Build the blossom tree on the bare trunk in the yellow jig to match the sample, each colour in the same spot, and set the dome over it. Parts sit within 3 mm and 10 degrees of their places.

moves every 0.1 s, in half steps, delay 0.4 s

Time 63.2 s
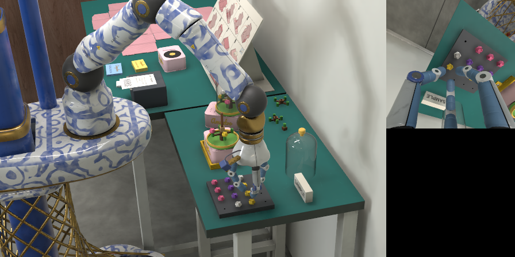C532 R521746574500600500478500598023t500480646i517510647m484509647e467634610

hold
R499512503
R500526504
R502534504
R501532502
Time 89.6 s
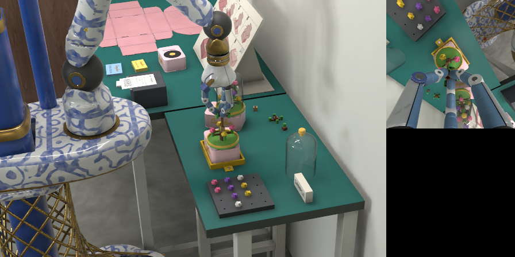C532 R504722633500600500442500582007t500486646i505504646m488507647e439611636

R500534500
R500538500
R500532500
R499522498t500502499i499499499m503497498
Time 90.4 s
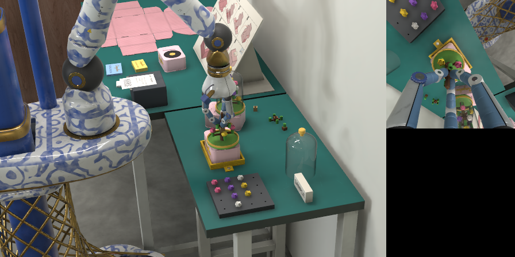C532 R504731633500600500442500582007t500486646i505504646m489507647e445613635

R497498499t500497500i503502501m498501500
R497498499t500494500i507504500m495502500
R498500501i511506500m495502499
Rt500497500
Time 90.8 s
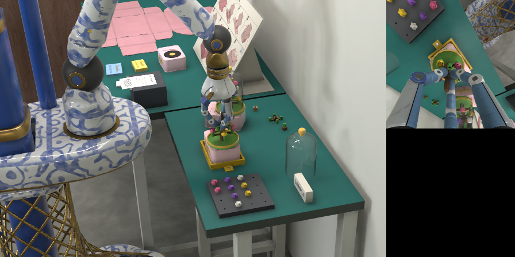C532 R504731632500600500442500582010t500484646i506504646m487508647e445613635

hold
hold
hold
R500480500
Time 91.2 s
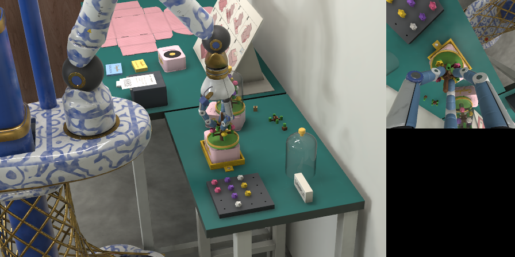C532 R503731632500600500442500582023t500479646i515509646m483510647e445613635

R500460500i499499500m501500500
R499444503500502500500t500501500i500499500
R503440505500506500500
R507452514500512500500
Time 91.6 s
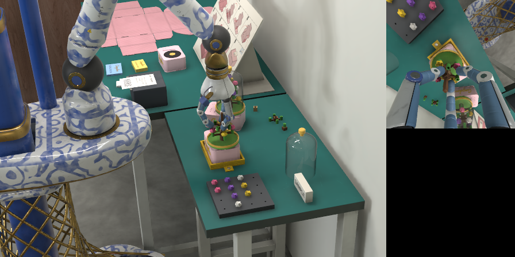C532 R504730632500600500442500582026t500478647i518511647m482511646e444612636

R511468524500520500500
R515478533501530502500
R519482540501536502500
R520484543500538500500i500501500
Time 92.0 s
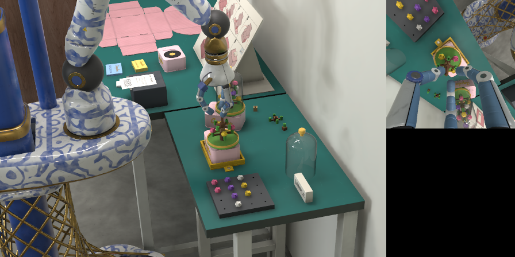C532 R504720633500600500445500583025t500479647i518510647m483511646e438610637

R520484543500538500500
R520484542500538500500
R518484542500538500500
R519484544500538500500
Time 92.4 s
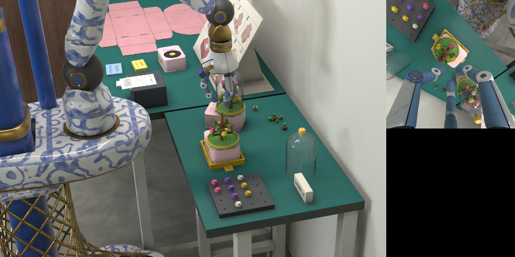C532 R507715640500600500464500593025t500479647i518510647m483511646e438610638

R520484543500538500500
R520484543500538500500
R520484542503538501500
R518484542502538499500
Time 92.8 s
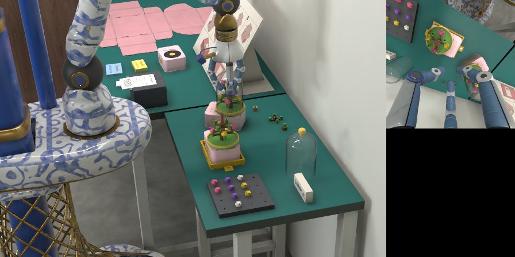C532 R512711651500600499495501600025t500479647i518511647m483511646e440611642

R518484542500538500500
R520486543500538500500
R520488543500538500500
R520492543500538500500e516510525
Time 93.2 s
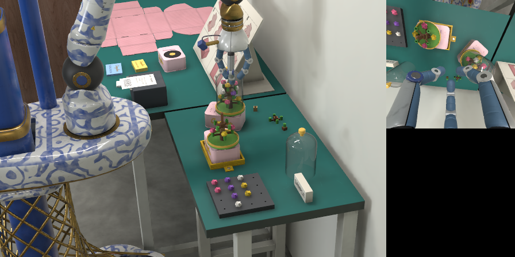C532 R516708658500600500520500598025t500479647i518511647m483511646e443612643

R518494542500538500500
R520498542500538500500
R520502542500538500500
R520504542502538499500
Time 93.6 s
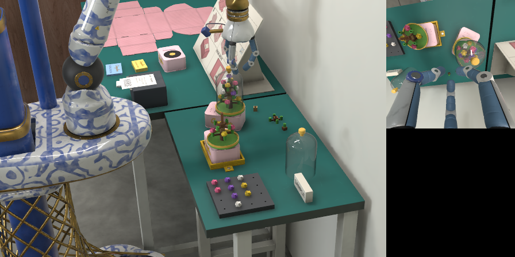C532 R520705668500600499546500589025t500479647i518511647m483511646e446614647

R519504544502538499500
R519504544500538500500
R520506542499538498500
R520510542499538498500
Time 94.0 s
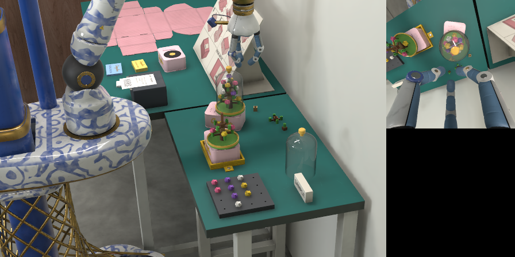C532 R524705676499600499569501573025t500479647i518511647m483511646e451616652

R520518542500536500500
R520536542500536500500
R520554542502536499500
R516572539501534497500
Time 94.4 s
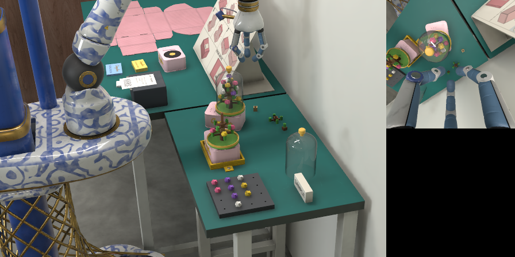C532 R528706686500600500586500550025t500479647i518511647m483511646e455620657

R514588531499528498500
R508602518500518500500
R503606505
R498602501
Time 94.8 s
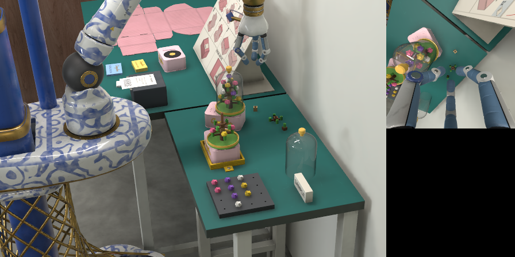C532 R533715694499600500597501526025t500479647i518511647m483511646e461626664

R497590499
R499566498501500497500
R499542498
R500520500
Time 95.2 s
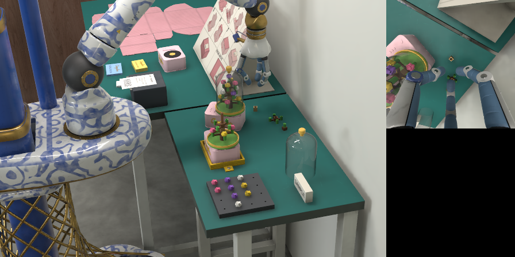C532 R534736698499600499599501515025t500479647i518511647m483511646e468634669

R500508500
hold
hold
hold
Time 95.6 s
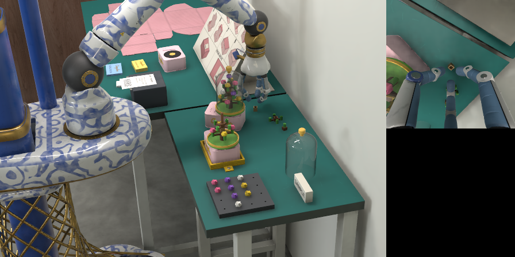C532 R534749698500600500599500515025t500479647i518511647m483511646e473640672

R500512500500498500500
R500526500
R500534500
R500532500
R500522500
